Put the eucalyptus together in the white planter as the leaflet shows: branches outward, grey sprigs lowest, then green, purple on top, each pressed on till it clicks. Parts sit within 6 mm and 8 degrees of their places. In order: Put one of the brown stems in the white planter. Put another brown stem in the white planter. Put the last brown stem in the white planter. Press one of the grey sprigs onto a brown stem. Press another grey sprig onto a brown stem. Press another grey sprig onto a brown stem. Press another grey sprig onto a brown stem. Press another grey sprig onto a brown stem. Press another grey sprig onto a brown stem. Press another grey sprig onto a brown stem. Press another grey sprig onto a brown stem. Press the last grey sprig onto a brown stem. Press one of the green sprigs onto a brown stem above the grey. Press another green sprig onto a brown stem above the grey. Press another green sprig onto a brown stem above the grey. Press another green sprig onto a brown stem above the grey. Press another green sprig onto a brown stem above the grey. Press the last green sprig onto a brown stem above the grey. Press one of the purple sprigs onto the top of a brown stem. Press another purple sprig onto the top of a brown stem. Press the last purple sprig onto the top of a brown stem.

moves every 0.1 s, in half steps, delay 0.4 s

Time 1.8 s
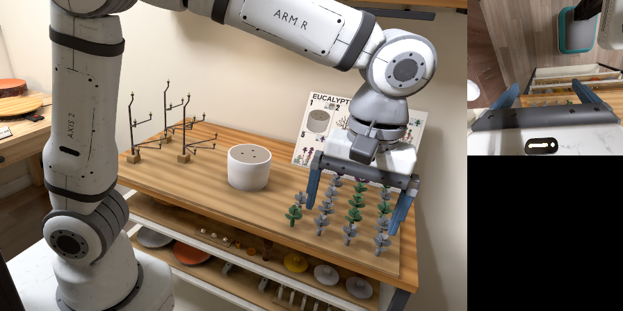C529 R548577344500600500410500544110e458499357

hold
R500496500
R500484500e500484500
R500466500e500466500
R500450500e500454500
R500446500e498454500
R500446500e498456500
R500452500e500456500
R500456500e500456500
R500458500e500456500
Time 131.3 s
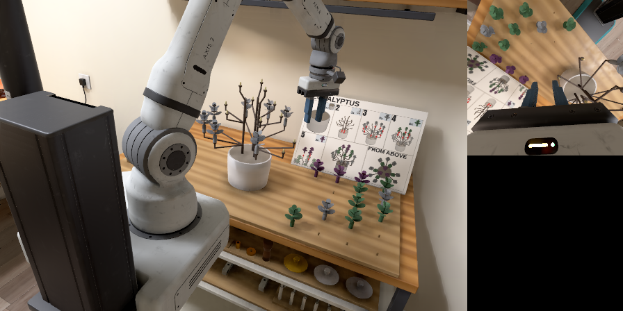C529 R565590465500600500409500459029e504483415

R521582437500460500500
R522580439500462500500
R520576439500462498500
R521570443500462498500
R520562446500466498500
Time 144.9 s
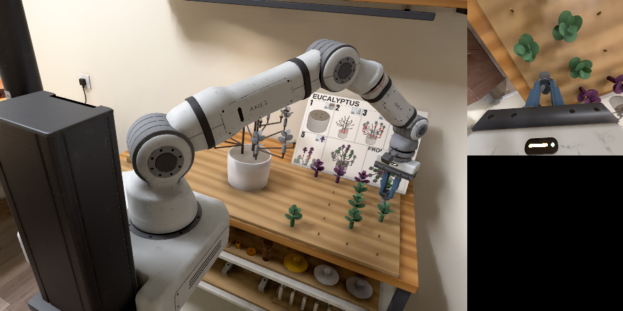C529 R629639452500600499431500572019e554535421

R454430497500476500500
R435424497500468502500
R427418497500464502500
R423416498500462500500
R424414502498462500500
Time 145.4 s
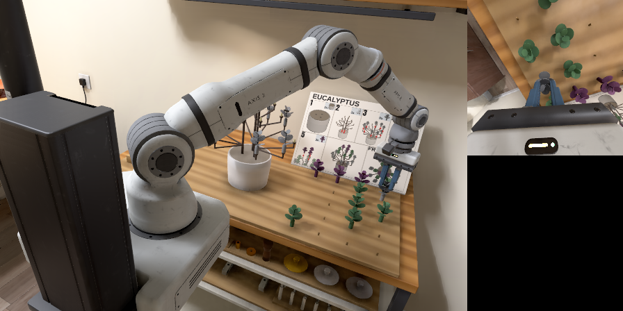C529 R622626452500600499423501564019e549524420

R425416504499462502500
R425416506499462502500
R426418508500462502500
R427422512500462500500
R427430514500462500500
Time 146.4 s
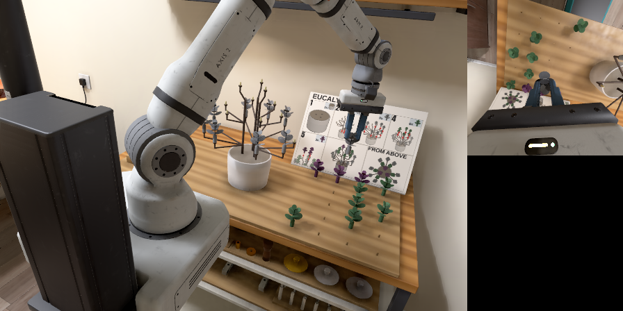C529 R585588455501600499400501503019e515488413

R433500527500462500500
R433502531500462500500
R434500533500462502500
R436500534500464502500
R444500530500468500500
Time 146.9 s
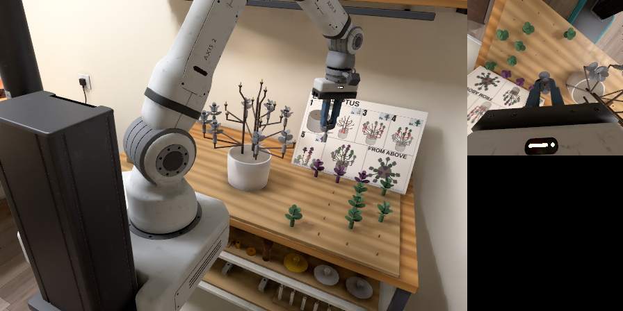C529 R568586461501600499405500470019e503482412

R458506523500476500500
R475512515500484500500
R487510507
hold
hold
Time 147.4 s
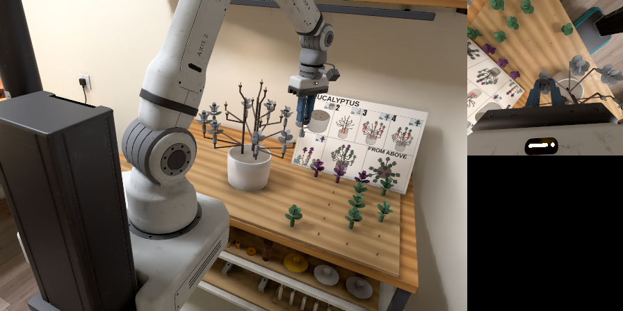C529 R555586468501600499415500447019e496480413

hold
hold
hold
R500502500
R500504500
R500506500
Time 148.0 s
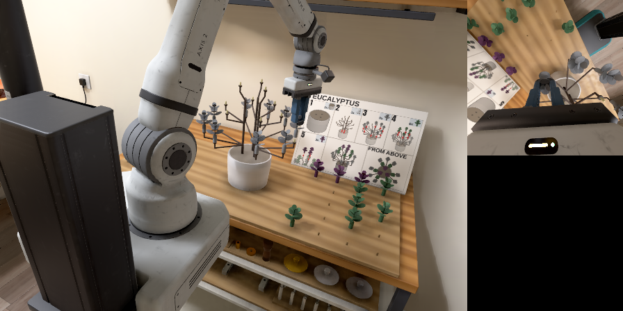C529 R553587469501600499417500444019e496480413

R500508500
R500512500
R500512500
R500512500
R500512500
R500512500
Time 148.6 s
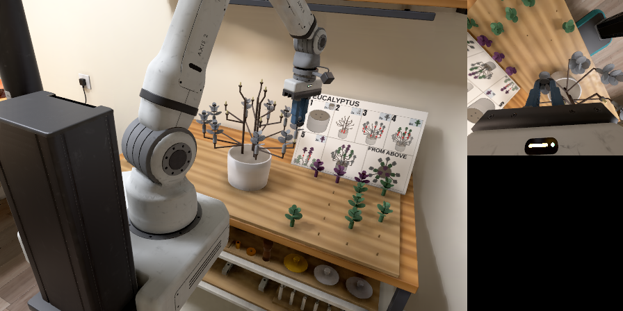C529 R553589469501600499417500444019e497480414

R500512500
R500512498
R498514499
R498518499
R496520501
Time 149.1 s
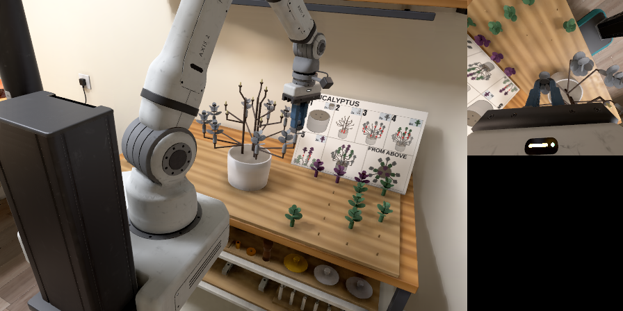C529 R553592469501600499417500444019e498481415

R500500502500500500500
R498498500
R498500500
R498502499500500500500
hold
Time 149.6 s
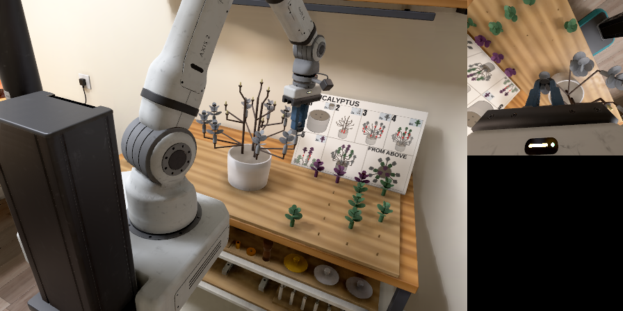C529 R554593469502600499417501445019e498481415

hold
R500500500
hold
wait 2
R500500500
hold
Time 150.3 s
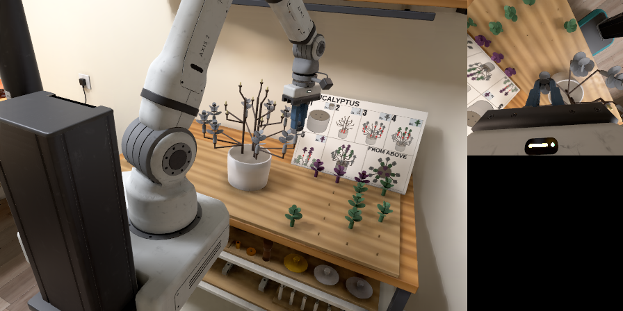C529 R554592469501600499417501444019e498481415

hold
hold
hold
R500500500500500500510
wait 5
R498478499
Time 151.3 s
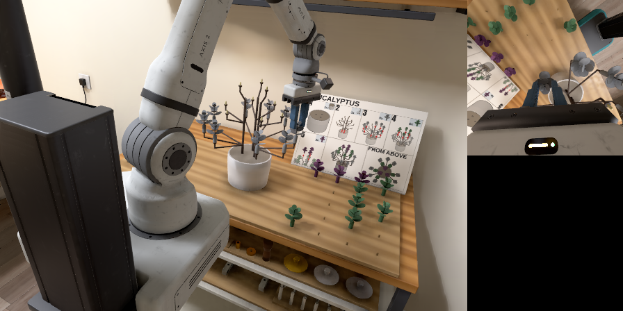C529 R554592469501600499417500444029e498481415

R498458499500500502500
R501448496
R508458490500498500500
R525474477500492500500
R542494461500484500500
R561516446500478500500
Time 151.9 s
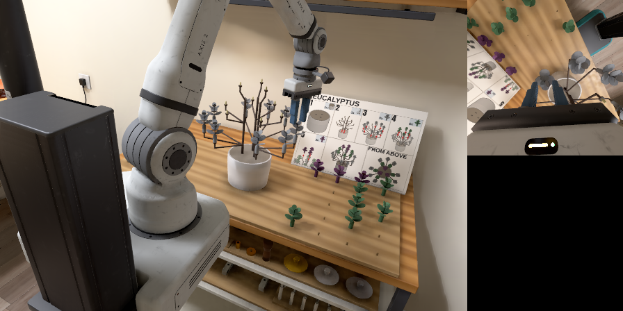C529 R553586468501600499417500444029e496480413

R573534439500474500500
R578550441500474500500
R578560450500476500500
R576570456500476498500
R573576463500478498500
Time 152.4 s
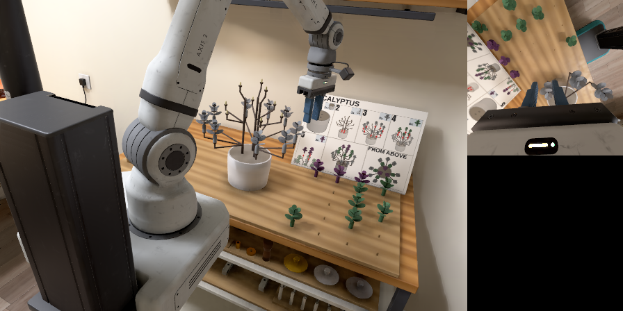C529 R565586458501600499426500433029e500480410

R570580468500480498500
R570584474500480500500
R567588479500482500500
R564588482500482498500
R558586484500484498500
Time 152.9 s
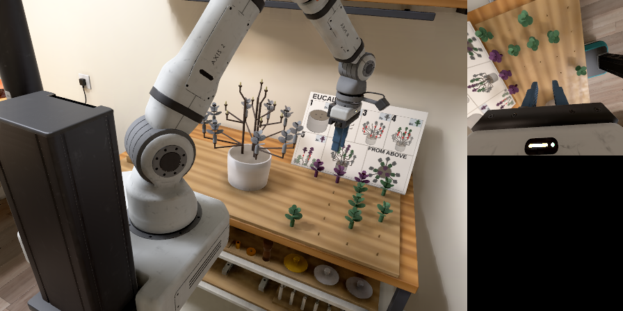C529 R584603448501600499441500420029e518489412

R550580487500486498500
R537566493500490500500
R526546496
R512522499500498498500
R504508499
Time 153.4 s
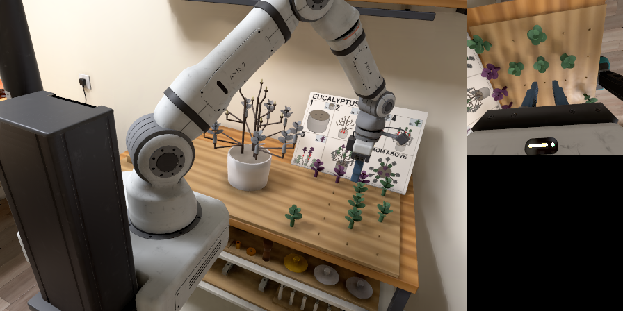C529 R600627443500600499454499411029e535504415

hold
hold
hold
R502508500
R502518501
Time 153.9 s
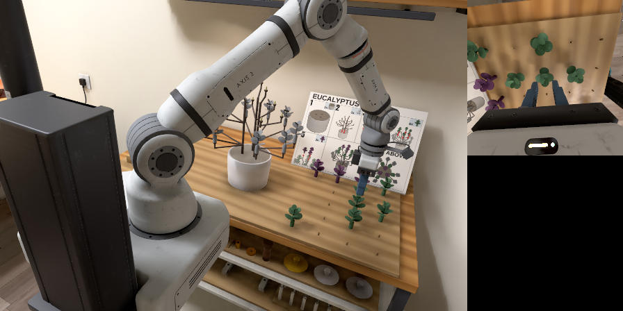C529 R602631443501600499455499410029e539509416

R502528501
R502532500
R500528500
R500522498
R500512500
hold
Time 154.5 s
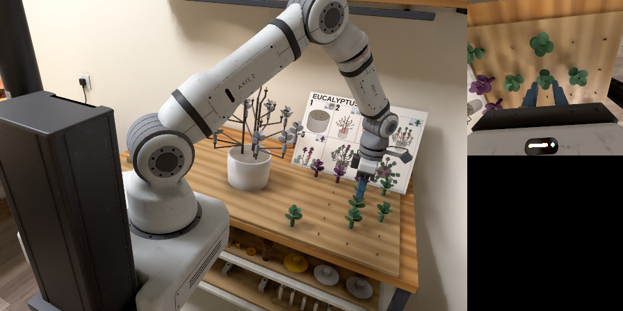C529 R603636443501600499455499410029e541512417

hold
R500500500500500500471
hold
hold
hold
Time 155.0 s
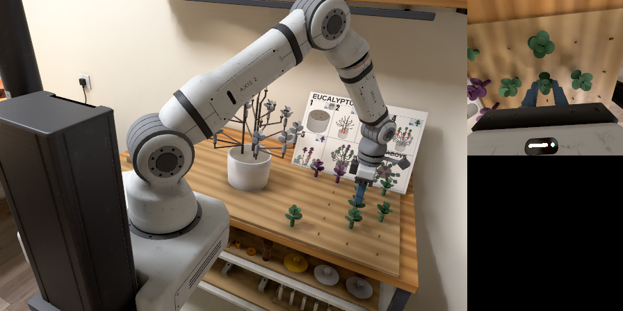C529 R603639443501600499455499410029e543514417

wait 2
R500486500
R498470500
R497444503
R493424506500498500500
R483406516500496500500
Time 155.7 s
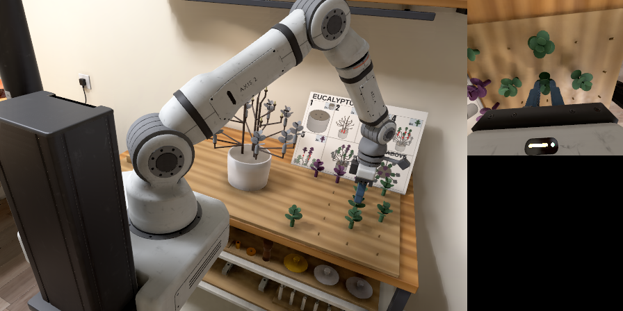C529 R603639443501600499455499410019e543514417

R471398526500494502500
R460398537500494502500
R453404543500492500500
R446410548500490500500
R442412549500490500500
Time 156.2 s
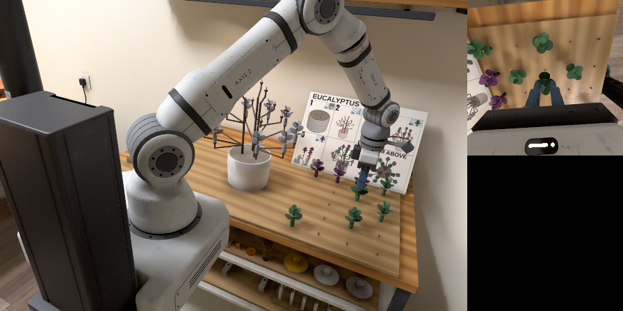C529 R600620446501600499458500409019e533503416

R438416550500490502500
R436418549500490502500
R434420549500490502500
R432420550500490500500
R428424549500488500500
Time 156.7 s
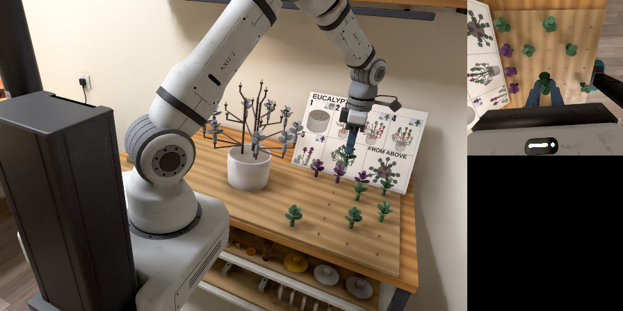C529 R588599457502600499464500407019e517490416

R425426547500488502500
R423428546500488502500
R420430544500488502500
R416434543500488500500
R412436543500488500500
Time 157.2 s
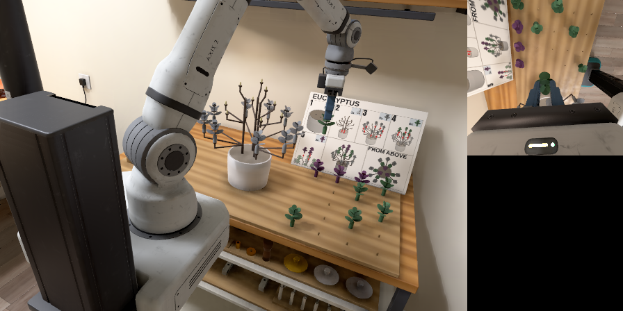C529 R568577470502600499474500403019e502482414

R409442541500486502500
R407446540500486502500
R402454537499486502500
R397462534498486500500
R393476533500486500500
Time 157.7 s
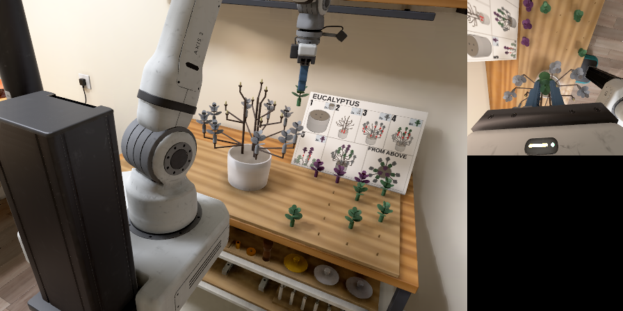C529 R549562479502600499483500401019e489477411

R390490529500486502500
R391510525500484502500
R394528522500486502500
R407548517500488502500
R425560512500490502500
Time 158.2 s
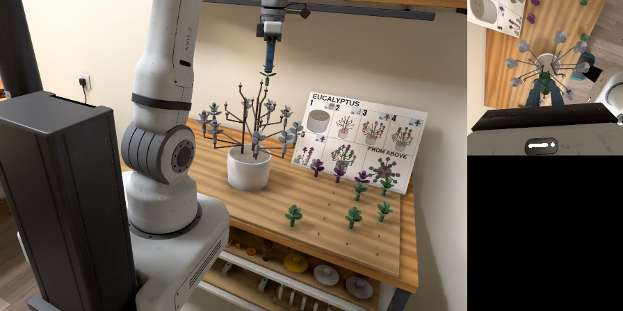C529 R524553488502600499495499400019e479475408

R452558506
R474548502
R492528500500500500500
hold
R500500500
